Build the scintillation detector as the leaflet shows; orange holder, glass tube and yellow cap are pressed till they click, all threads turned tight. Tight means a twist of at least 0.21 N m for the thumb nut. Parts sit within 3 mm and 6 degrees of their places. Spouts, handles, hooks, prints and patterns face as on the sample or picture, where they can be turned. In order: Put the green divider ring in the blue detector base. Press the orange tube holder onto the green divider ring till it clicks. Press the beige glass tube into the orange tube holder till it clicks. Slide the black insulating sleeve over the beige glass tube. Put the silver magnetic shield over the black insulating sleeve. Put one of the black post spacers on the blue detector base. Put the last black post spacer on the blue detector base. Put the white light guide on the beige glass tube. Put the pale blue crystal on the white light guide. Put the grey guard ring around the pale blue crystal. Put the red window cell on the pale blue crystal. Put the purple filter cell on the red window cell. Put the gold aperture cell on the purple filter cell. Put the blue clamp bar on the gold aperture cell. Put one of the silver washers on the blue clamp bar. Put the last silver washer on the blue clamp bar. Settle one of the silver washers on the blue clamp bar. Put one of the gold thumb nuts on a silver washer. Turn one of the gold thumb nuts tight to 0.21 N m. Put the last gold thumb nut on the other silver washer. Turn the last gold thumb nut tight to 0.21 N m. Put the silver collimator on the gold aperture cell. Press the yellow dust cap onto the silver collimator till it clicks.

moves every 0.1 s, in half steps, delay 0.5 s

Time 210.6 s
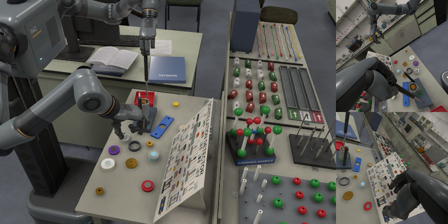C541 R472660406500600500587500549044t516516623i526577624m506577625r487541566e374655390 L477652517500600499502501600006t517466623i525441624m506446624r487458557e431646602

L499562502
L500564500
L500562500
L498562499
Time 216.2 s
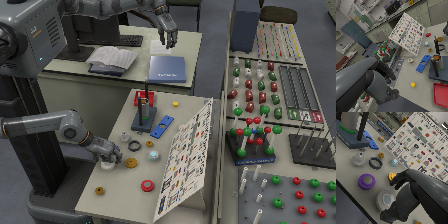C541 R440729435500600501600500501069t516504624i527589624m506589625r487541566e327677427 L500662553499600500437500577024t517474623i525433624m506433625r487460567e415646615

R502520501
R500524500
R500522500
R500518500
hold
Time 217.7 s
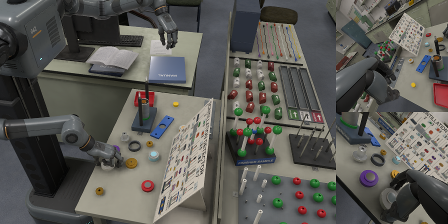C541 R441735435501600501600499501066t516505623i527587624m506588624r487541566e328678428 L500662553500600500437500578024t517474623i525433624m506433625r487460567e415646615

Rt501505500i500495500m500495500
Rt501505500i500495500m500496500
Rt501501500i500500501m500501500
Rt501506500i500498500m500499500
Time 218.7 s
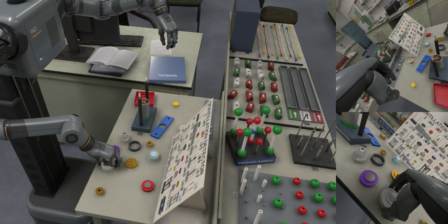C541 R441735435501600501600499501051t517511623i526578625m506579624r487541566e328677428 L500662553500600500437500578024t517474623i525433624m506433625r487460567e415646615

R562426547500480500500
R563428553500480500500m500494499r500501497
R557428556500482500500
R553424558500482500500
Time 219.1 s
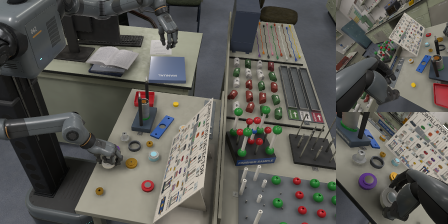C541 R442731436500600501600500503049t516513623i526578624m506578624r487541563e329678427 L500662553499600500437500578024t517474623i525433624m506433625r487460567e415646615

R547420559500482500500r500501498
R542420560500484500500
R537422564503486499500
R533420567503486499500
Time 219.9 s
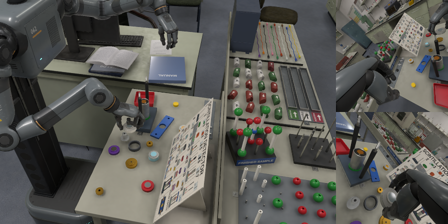C541 R464699458500600500596500529049t516513623i526578624m506578624r486542557e363682421 L500662553500600500437500578024t517474623i525433624m506433625r487460567e415646615

R518476597500484500500
R514506597500484500500
R508544584503484499500e516496520
R501572565503486499500
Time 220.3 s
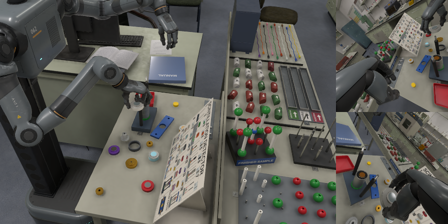C541 R471683473500600501592500539049t516513623i526578624m506578624r486542556e382680425 L500662553500600500437500578024t517474623i525433624m506433625r487460567e415646615

R497592541501488498500
R494594524501490498500
R495578511
R495558504501496498500
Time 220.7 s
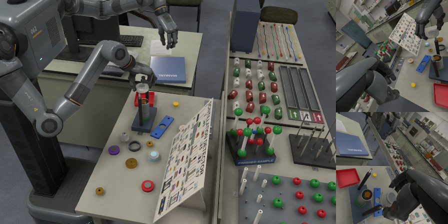C541 R475677493500600500587500549049t516513623i526578624m506578624r486542556e395677433 L500662553499600500437500578024t517474623i525433624m506433625r487460567e415646615

R497530501
R498508499500500500500
R501500498
hold
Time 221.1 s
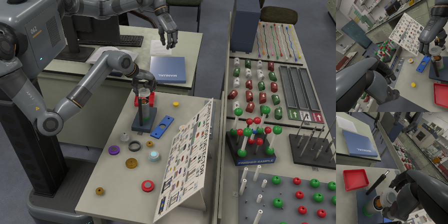C541 R475695503500600501582499557049t516513623i526578624m506578624r486542556e392679434 L500662553500600500437500578024t517474623i525433624m506433625r487460567e415646615

hold
R500504500
R500508500497500501500
R498512499
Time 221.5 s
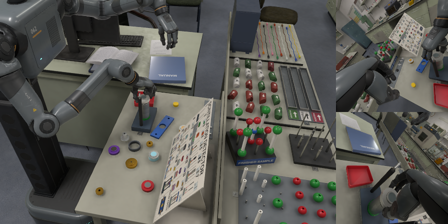C541 R474702504500600501581499558049t516513623i526578624m506578624r486542556e389680434 L500662553499600500437500578024t517474623i525433624m506433625r487460567e415646615

R500510500
R500510500
R500510500
hold
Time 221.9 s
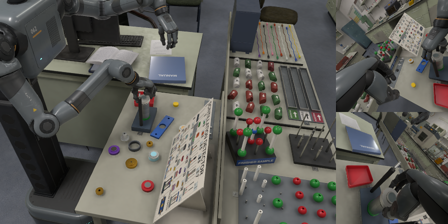C541 R474703504500600501582499558049t516513623i526578624m506578624r486542556e389680434 L500662553499600500437500578024t517474623i525433624m506433625r487460567e415646615

Rt502513499
hold
hold
Rt501509500i500495500m500496500
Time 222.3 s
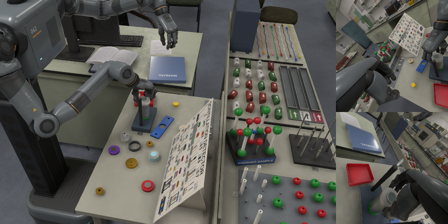C541 R474705504500600500582500558049t516512623i526578624m506578624r486542556e389680434 L500662553499600500437500578024t517474623i525433624m506433625r487460567e415646615

Rt500503500i500499500m500499500
Rt500499500i500501500m500501500
Rt500499500i500501500m500501500
Rt500498500i500502500m500502500
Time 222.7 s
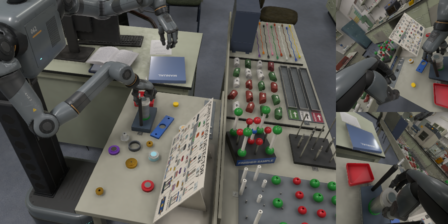C541 R474706504500600500582500558052t516511624i526579625m506579625r486542556e389680434 L500662553500600500437500578024t517474623i525433624m506433625r487460567e415646615

Rt500498500i500502500m500503500
Rt500494500i501507500m500507500r500499502
Rt500496500r500499505
Rr500498507
Rt501500500i500502500m500502500r500498506
R500494500r500499505
R498474499
R499448497500502500500r500501502
R500422488500508500500
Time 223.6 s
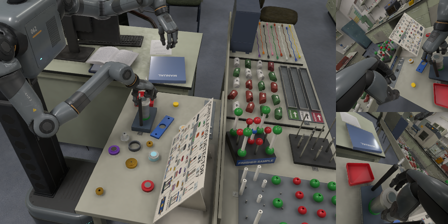C541 R474706504500600500582500558063t516506624i527586625m506586625r487541560e389680434 L500662553499600500437500578024t517474623i525433624m506433625r487460567e415646615

R502404478500514500500t500503500i500497500m500497500r500500501
R505402463500520500500t500504500i500498500m500498500
R510412447500524500500t500508500i500496500m500496500r500500498
R517446425500524500500t500501500i500499500m500499500r500500501
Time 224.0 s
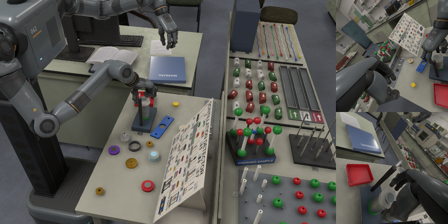C541 R474704504500600500582500558064t517506624i527587625m506587625r487540565e389680434 L500662553499600500437500578024t517474623i525433624m506433625r487460567e415646615

R523482410500524500500t500505500i500496500m500497500r500500499
R523524405502524501500t500498500i500500501m500499500r500500501
R520554413500522500500i500501500m500501500
R519574419499520502500i500501500m500501500
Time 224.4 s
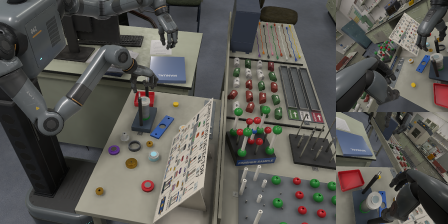C541 R475683498501600500588500548059t517509624i527585625m506585625r487540567e394678434 L500662553499600500437500578024t517474623i525433624m506433625r487460567e415646615

R517580425500518500500
R517582430498518499500
R516584432498518499500
R516586432500518500500
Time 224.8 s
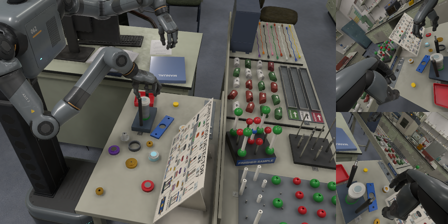C541 R480682479500600501595500531054t517512624i527583625m506583625r487540566e392678430 L500662553499600500437500578024t517474623i525433624m506433625r487460567e415646615

R515588433500516500500
R513586439500516500500
R510582447500514500500
R508568462499510497500
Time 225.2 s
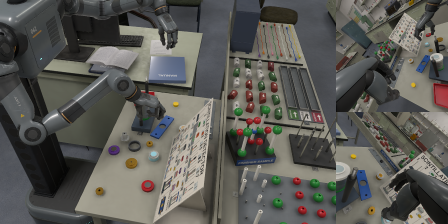C541 R483699463500600500598500518057t517510624i527583625m506584625r487540567e383680425 L500662553499600500437500578024t517474623i525433624m506433625r487460567e415646615

R505550477499506497500
R502526489
hold
hold
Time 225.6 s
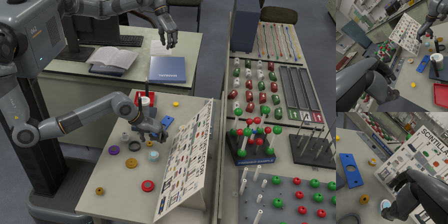C541 R486718450499600501600501506057t517510624i527583625m506584625r487540567e377681424 L500662553500600500437500578024t517474623i525433624m506433625r487460567e415646615

hold
hold
R500506500
R500514500
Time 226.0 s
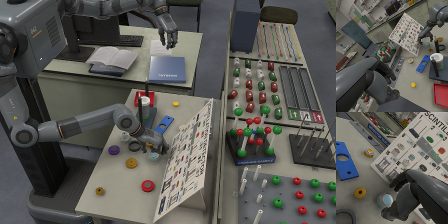C541 R487727445500600501600500502057t517510624i527583625m506584625r487540567e376682425 L500662553499600500437500578024t517474623i525433624m506433625r487460567e415646615

R500522500
R500526500
R500528500
R500524500
R500514500
hold
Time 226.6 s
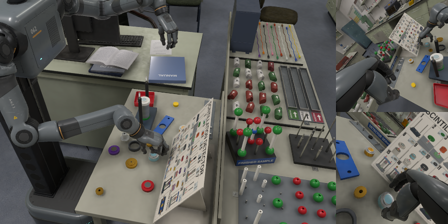C541 R487728445500600501600500502057t517510624i527583625m506584625r487540567e376682425 L500662553499600500437500578024t517474623i525433624m506433625r487460567e415646615

hold
hold
Rt500505500i500495500m500495500
hold
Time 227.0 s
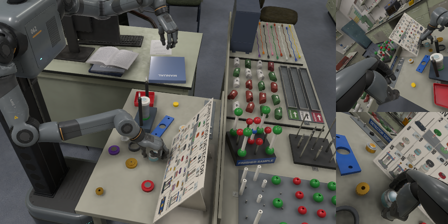C541 R487734445500600501600500502057t517510624i527583625m506584625r487540567e376682426 L500662553499600500437500578024t517474623i525433624m506433625r487460567e415646615

Rt500505500i500495500m500495500
Rt500504500i500495500m500495500
Rt500504500i500495500m500495500
Rt500504500i499494500m500495500
Rt500504500i499494500m500495500
Rt500499500i500499500m500495500
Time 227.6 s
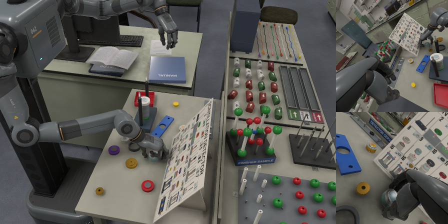C541 R487734445500600501600500502050t517513624i527580625m506580625r487540567e376682426 L500662553499600500437500578024t517474623i525433624m506433625r487460567e415646615

Rt500501500i500498500m500499500
Rt500506499i500497499m500499499r500500499
Rt501512499i500495499m500498499r500500497
Rt501510499m500497499
